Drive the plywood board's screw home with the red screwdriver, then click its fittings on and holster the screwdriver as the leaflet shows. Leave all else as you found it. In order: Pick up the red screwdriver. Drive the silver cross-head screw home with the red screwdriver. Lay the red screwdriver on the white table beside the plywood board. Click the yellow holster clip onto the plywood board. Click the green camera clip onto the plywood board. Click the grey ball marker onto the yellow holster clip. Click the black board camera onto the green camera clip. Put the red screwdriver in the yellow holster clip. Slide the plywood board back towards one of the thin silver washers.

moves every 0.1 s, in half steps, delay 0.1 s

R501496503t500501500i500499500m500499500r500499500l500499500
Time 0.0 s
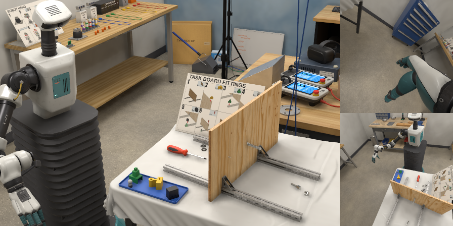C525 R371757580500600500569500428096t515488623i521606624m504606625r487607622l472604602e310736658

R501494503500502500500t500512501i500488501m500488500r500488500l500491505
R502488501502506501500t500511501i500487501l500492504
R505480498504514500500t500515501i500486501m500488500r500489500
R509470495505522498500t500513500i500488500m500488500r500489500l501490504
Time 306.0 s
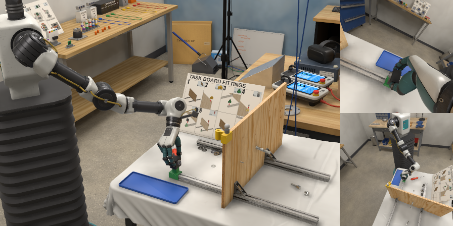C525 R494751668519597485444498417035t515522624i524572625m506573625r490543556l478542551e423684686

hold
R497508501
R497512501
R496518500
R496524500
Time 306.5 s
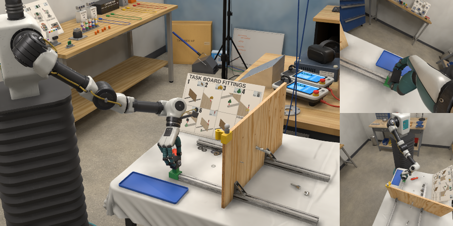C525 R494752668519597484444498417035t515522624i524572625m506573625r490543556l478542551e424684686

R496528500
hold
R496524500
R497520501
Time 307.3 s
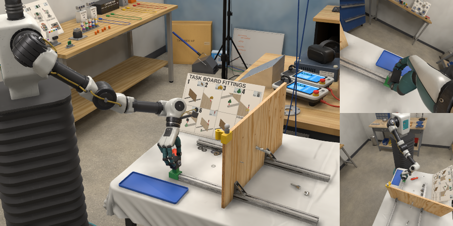C525 R494752668519597485444498417035t515522624i524572625m506573625r490543556l478542551e424684686

hold
R497490501500500500500
hold
hold
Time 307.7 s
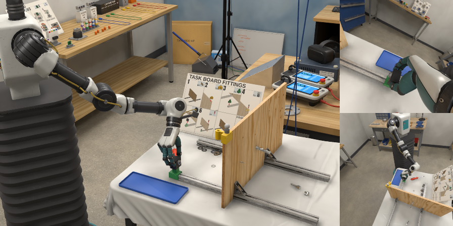C525 R494751668519597485444498417035t515522624i524572625m506573625r490543556l478542551e423685686

R497490501t504533489i498483496m499483494
Rt501512498i499494499m500494499
Rt500499500i500501500m500501500
Rt500497500i500503500m500503500
Rt500496500i500505500m500505500
Rt501489499i500511499m500510499r500498504l501498502
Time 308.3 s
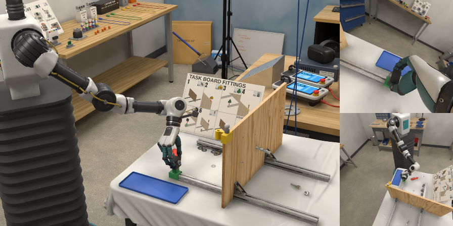C525 R494751668519597485444498417040t514519624i524574625m506575626r490543556l478542551e423685685

Rt501491500i500508500m500507500l501498505
Rt500495500i500503500m500503500r500498507l500499504
Rm500499500r500500504l500499503
R497492501t500502500r500500502
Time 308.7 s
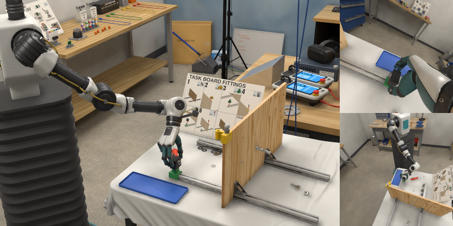C525 R494751668519597485444498417058t515510624i524583625m506583626r490541560l479540555e423685686

R496482503r500500502l500500502
R496470503l500500502
R497458501r500500502
R497452501r500500502l500500502
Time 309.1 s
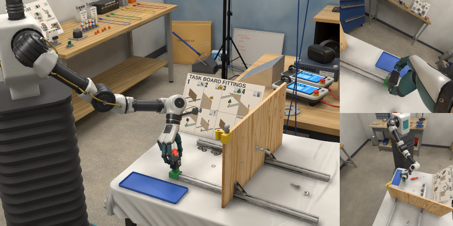C525 R494747668519597485444498417055t515512624i524582625m506582625r490541564l478539557e422686685

R497452501
R497462501
R497474501r500499501l501500501
R497486501
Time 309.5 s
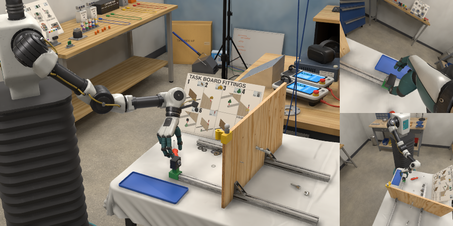C525 R494740668519597485444498417055t515512624i524582625m506582625r490541565l478539559e421687685

hold
hold
R500494504500494500500t500505500i500495500m500495500
R502490510500488500500
R505486518499480502500t500505500i500495500m500495500
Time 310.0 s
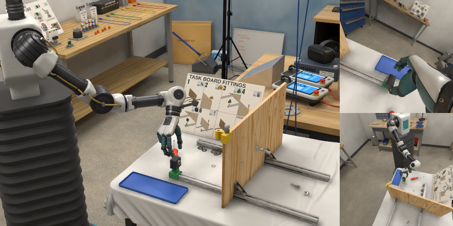C525 R494739668519597485444498417053t515513624i524581625m506581625r490540566l479539560e420687685

R509484524497472501500t500509499i500496499m500496499r500500499l500500499
R510482529497464501500t500501500i500499500m500499500r499500500l500499500
R512482530497460501500t501508499i500495499m500495499r500500499l500500499
R511482528497458501500t500497501i500501501m500501501r500500501l500500501
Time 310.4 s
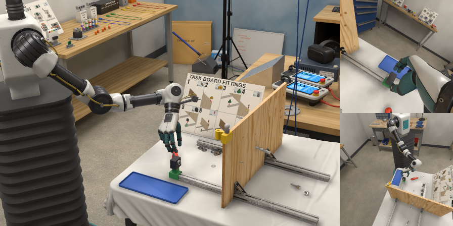C525 R496737672520597487456497410040t515520624i524575625m506575625r490540566l479539559e418689687

R513484524498458499500m500501500
R510488520496458498500
R511490519496458498500m500501500
R509494518496460498500
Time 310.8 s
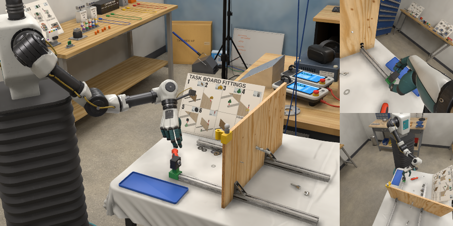C525 R499734677523597492486495401042t515519625i524576626m506575625r490540566l479539560e413692688

R511496514499460497500
R508500511499460497500
R507502508499458497500
R506504507500460496500
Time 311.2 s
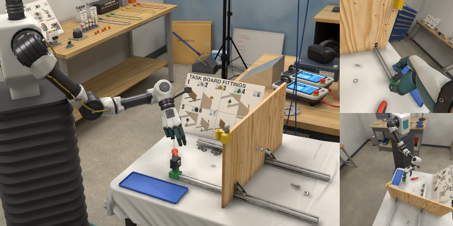C525 R501734680524597496509494401043t515518625i524576626m506576625r490540566l479539560e408696687

R506506507500460496500
R504508506500460496500
R503508508502460496500
R500510509502462496500
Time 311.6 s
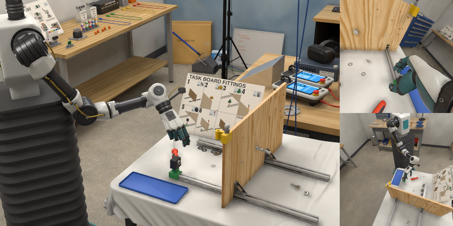C525 R503736681527596504538493408043t515518625i524576626m506576625r490540566l479539560e402700684

R500512509504462497500
R498514510504460497500
R497514512504460497500
R493514514503460499500
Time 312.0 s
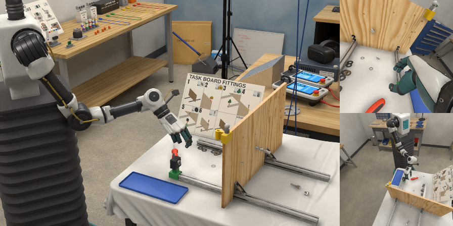C525 R503739683526596512560494420043t515518625i524576626m506576625r490540566l479539560e397703680

R493514519504458500500
R492514523504458500500
R489516523504460500500
R488514525504460500500
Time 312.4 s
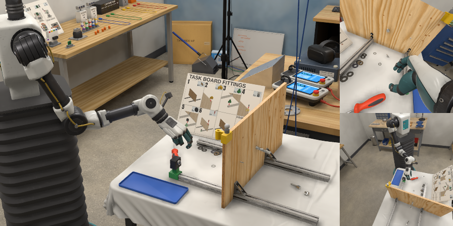C525 R502742687521595521579496439043t515518625i524576626m506576625r490540566l479539560e393706675

R486514529505460503500
R485514533505460503500
R483514536504460502500
R482516538502460501500
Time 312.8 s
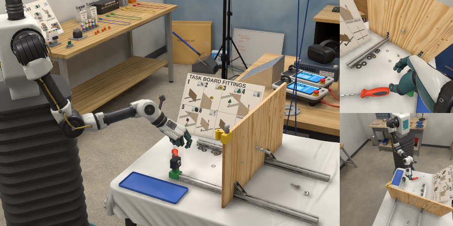C525 R500745691515595528591498459043t515518625i524576626m506576625r490540566l479539560e391707672

R483514541502460501500
R482512542504460502500
R483510541504464502500
R486506533502472501500
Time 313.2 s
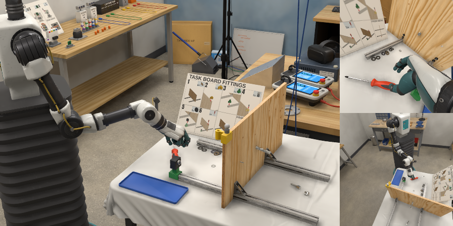C525 R496748699506595532599499484043t515518625i524576626m506576625r490540566l479539560e390707672

R489504523500482500500
R494500513500490500500
hold
hold
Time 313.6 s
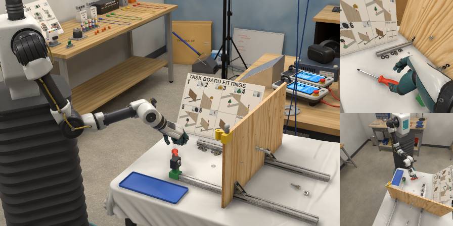C525 R494750705500594533600500501043t515518625i524576626m506576625r490540566l479539560e391707672

hold
R497506501
R497516501
R497534501
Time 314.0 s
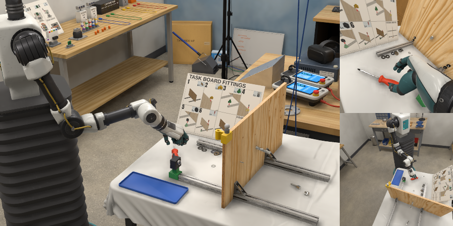C525 R494751705500594533600500502043t515518625i524576626m506576625r490540566l479539560e391707672

R497548501
R499556502
R499554502
R499544502
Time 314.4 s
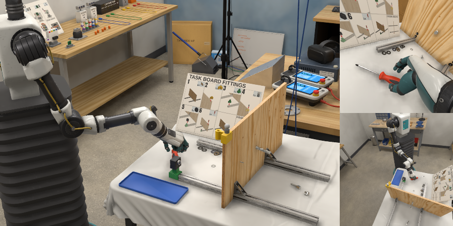C525 R494759705499594533600500502043t515518625i524576626m506576625r490540566l479539560e391707672

R497534501500502500500
R497522501
R497514501
hold
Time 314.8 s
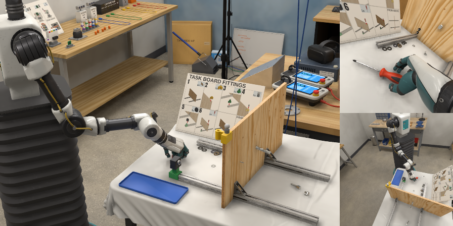C525 R494767705499594533600500501043t515518625i524576626m506576625r490540566l479539560e392706673

hold
hold
Rt500506500i500494500m500495500
hold
Rt500506500i500493500m500495500
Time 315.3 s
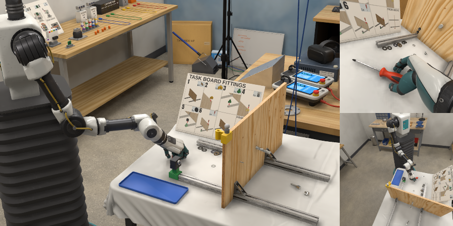C525 R494768705499594533600500501041t515519625i524575626m506575625r490540566l479539560e393706673

Rt500505500i500493500m500495500
Rt500505500i500493500m500495500
Rt500505500i500493500m500495500
Rt500505500i500493500m500495500
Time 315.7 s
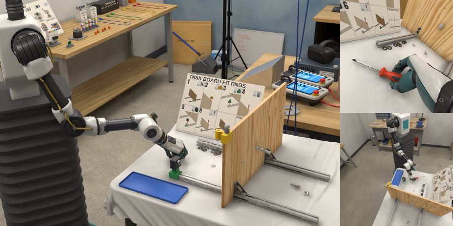C525 R494768705499594533600500501025t515527625i524565626m506568625r490540566l479539560e393706673

Rt500508498i499495498m500497499r500500499l500500499
Rt502524491i498488495m500490495r500500497l500500497
Rt504539482i497481492m499483492l501500497
Rt506542479i497478491m499481491r500500497
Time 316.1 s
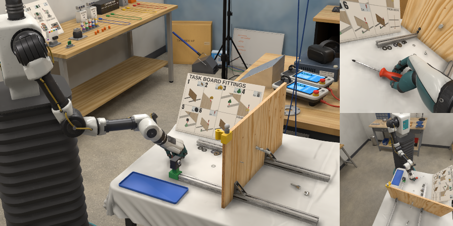C525 R494768705499594533600500501021t515528624i524563625m507566625r490540565l478539558e393706673

Ri497477491m499480491r500500497l501501497
Ri496477491r500500497
Rr500500497
Rr500500497l500500498
